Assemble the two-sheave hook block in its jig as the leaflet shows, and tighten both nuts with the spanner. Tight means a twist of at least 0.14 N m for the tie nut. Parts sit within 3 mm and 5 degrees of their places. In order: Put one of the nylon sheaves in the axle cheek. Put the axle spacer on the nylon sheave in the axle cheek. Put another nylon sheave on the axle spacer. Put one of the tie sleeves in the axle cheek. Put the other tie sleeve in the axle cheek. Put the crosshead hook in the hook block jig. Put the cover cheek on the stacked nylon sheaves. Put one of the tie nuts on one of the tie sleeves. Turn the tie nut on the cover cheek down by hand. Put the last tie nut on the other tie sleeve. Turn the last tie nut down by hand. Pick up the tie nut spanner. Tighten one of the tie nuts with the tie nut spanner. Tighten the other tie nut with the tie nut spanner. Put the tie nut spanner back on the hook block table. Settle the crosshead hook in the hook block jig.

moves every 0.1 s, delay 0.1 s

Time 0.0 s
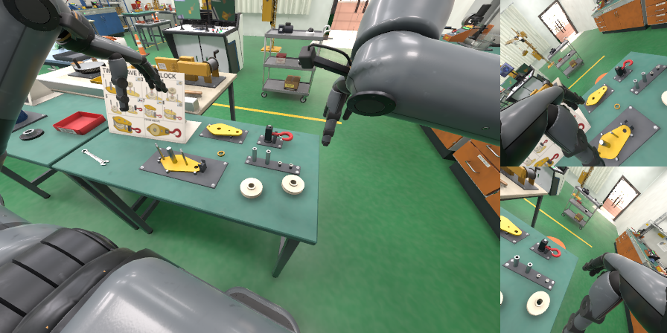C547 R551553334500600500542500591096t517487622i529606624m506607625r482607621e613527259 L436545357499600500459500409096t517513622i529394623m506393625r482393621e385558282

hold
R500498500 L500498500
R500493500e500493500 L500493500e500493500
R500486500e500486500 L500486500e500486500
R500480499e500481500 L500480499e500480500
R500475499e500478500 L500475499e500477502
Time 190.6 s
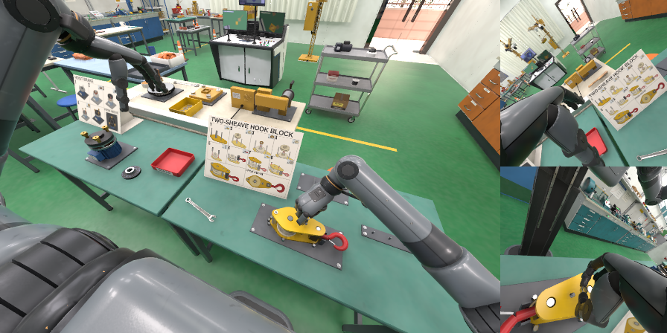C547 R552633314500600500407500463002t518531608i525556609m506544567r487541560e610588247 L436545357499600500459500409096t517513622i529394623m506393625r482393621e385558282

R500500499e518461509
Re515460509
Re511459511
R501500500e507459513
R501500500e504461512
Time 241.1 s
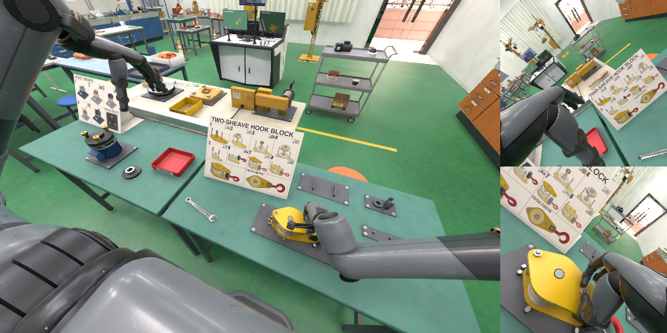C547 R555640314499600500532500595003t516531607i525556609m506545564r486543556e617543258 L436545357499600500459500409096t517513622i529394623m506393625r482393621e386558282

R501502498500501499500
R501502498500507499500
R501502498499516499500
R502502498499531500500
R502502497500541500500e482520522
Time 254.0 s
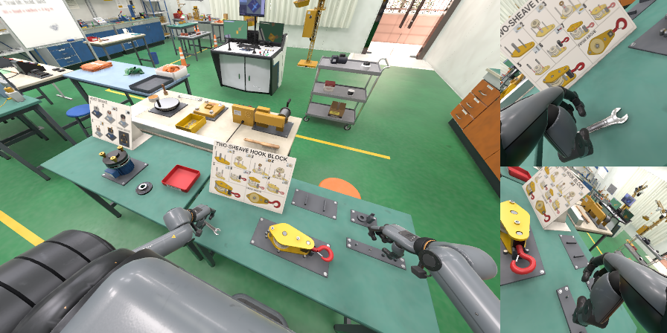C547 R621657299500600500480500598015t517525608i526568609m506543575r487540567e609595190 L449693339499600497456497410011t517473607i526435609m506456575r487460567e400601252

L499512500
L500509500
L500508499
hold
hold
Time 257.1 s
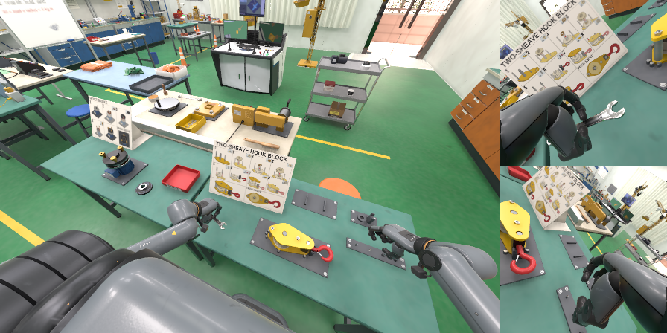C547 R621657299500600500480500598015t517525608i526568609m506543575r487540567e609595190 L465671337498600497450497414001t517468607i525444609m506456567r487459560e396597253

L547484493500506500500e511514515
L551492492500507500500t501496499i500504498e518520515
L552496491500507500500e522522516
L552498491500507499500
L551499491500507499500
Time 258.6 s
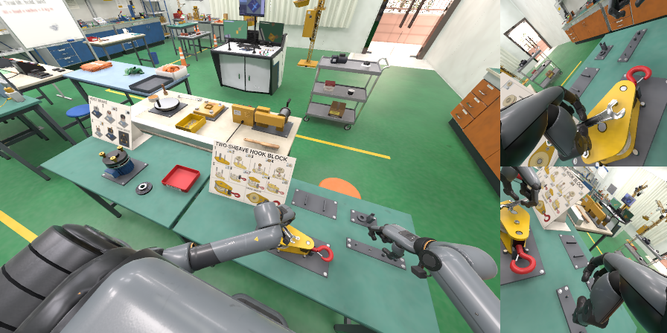C547 R620657299500600500480500598015t517525608i526568609m506543575r487540567e609595190 L537669324497600498424496435001t517468608i525445609m506456567r487459560e437620275

hold
L499500500
hold
hold
L496506500
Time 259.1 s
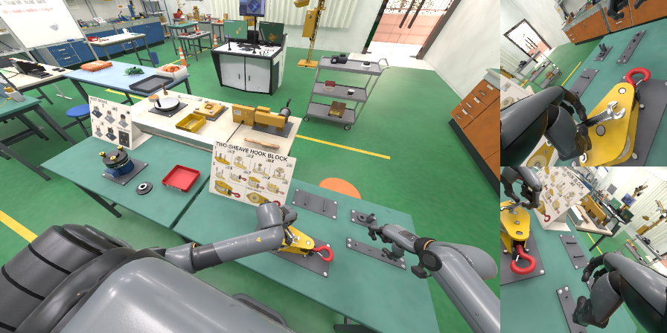C547 R621657299500600500480500598015t517525608i526568609m506543575r487540567e609595190 L538669324497600498424496435001t517468608i525445609m506456567r487459560e438620275

L493513499
L493514499
L496510500
L498508500
L500507500
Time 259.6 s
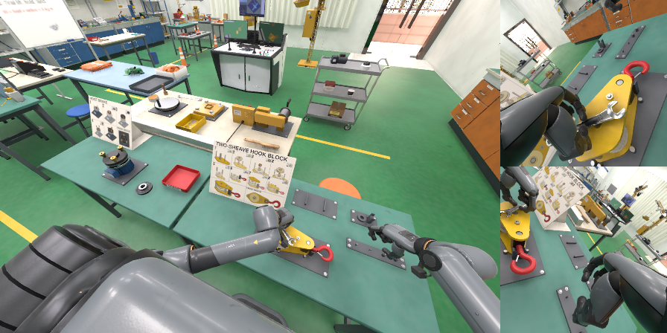C547 R621657299500600500480500598015t517525608i526568609m506543575r487540567e609595190 L535675324497600498424496435001t517468608i525445609m506456567r487459560e437620274

L501504499
hold
hold
L499500500
Lt500497498i500502499
Lt500499500i500501500
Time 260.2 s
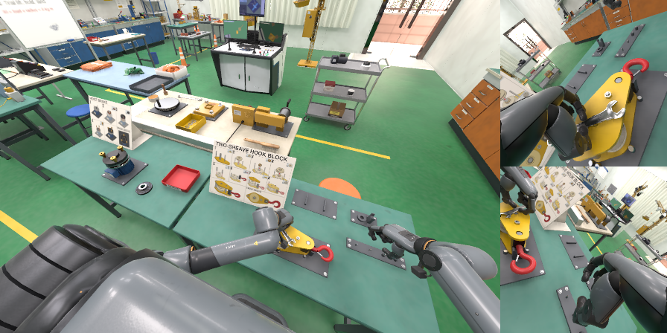C547 R621657299500600500480500598015t517525608i526568609m506543575r487540567e609595190 L535676324497600498424497435001t517468608i525445609m506456567r487459560e437620273

Lt500501500i500499500
Lt500502500i500498500
Lt500503500i500498500
Lt500504500i500494500m500500502r500500501
Lt501505500i501492500m500500505r500501504
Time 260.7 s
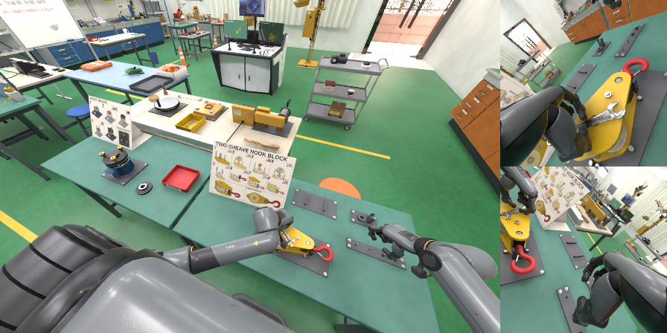C547 R621657299500600500480500598015t517525608i526568609m506543575r487540567e609595190 L535676324497600498424497435005t517470608i525442609m506456567r487459560e437620273

Lt501502500m500500506r500501505
Lm500500505r500501505
Lm500500503
Lm500500502r500500502
L500501500
L500502500
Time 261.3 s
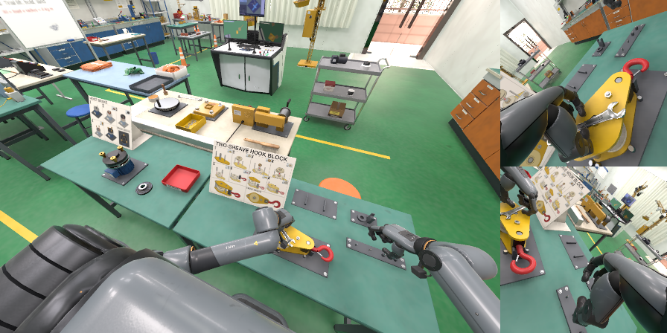C547 R621657299500600500480500598015t517525608i526568609m506543575r487540567e609595190 L535676324497600498424497435010t518472608i526435609m506456574r487460566e437620273

hold
hold
L498495502500501500500
L496490507500503499500
L490489516501508498500
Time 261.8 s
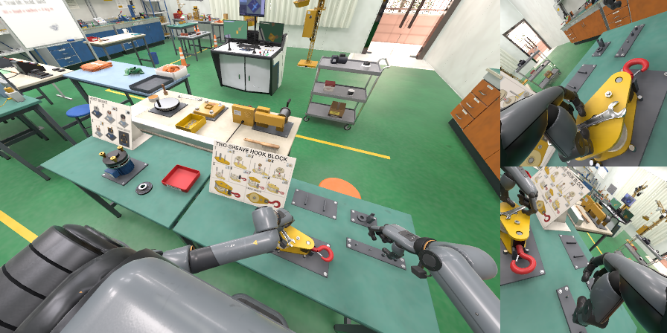C547 R621657299500600500480500598015t517525608i526568609m506543575r487540567e609595190 L535674325498600498423497437010t518472608i526435609m506456575r487460566e435620275

L484492524502512497500
L481494529503514496500
L481495529502514496500
L485496524502511497500
L490497516501508498500
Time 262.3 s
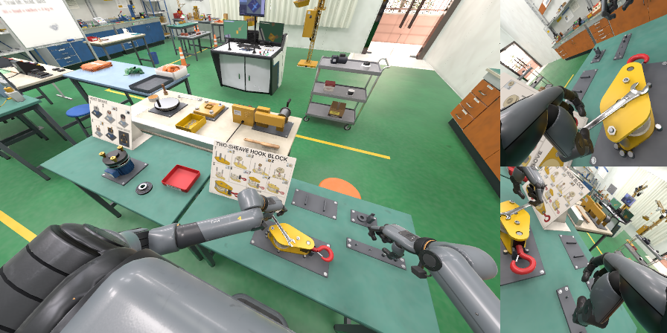C547 R621657299500600500480500598015t517525608i526568609m506543575r487540567e609595190 L527671339504600502410504456010t518472608i526435609m506456575r487460566e425611287

L495498507
hold
L500500500
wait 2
Lt499503504i500496506m500500505
Lt499513512i501483514m500495522
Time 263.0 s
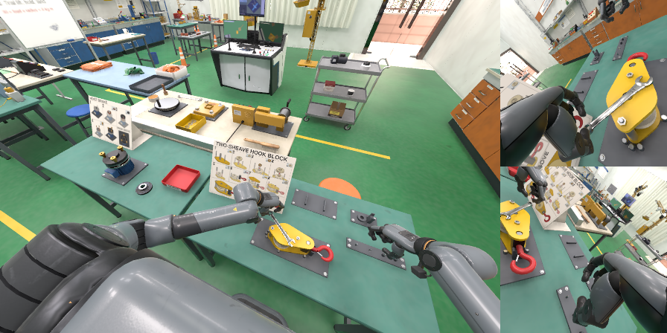C547 R621657299500600500480500598015t517525608i526568609m506543575r487540567e609595190 L525670341505600502409505459010t518473608i526435609m506456575r487460566e423609290

Lt499525515i503468515m500471543
Lt500531511i503468509m500448543
Lt501529503i502476500m500447527
Lm500461508
Lm500481500
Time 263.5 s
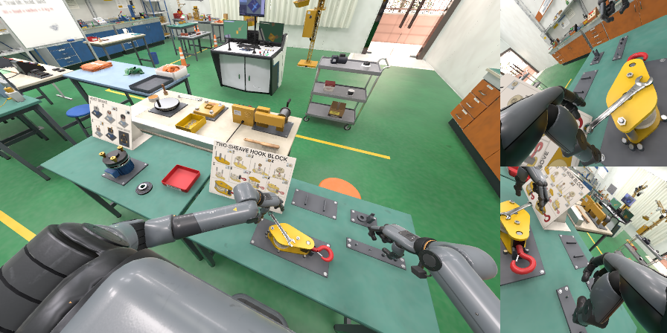C547 R621657299500600500480500598015t517525608i526568609m506543575r487540567e609595190 L525670341505600502409505459091t517508623i529396624m506406625r487460566e423609290

hold
Lt500498501i500501500m500504500
L499503500t500492502i499506500m500511500
L499507500t500489502i499510500m500512500
L499509499501501500500t499487501m500512500
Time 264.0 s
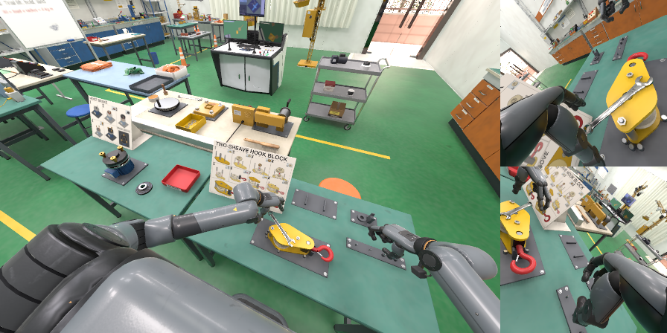C547 R621657299500600500480500598015t517525608i526568609m506543575r487540567e609595190 L525671341504600502409505459090t517509623i528403626m506401625r487460566e423610290

L499507500i499508499m500512500
L499504500i499510499m500512500
Lt500495499i499510500m500512500
Lt500491499i499512500m500512500
L500500500t500490500i499512500m500512500
